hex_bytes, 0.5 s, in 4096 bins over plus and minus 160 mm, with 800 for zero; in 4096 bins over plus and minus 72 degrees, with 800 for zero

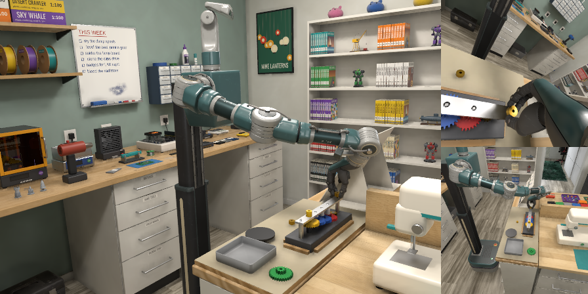R 385 434 1223, -1 100 1, -44 -1 90, 13, tips 16 33 124, 24 61 126, 6 60 125, -10 42 56, -22 41 51. Base. Camera 550, -1 20 98, 100 5 0

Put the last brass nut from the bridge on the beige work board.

7F98057E98037F74A2FF7800800800800800800800800800800800800800800800800800800
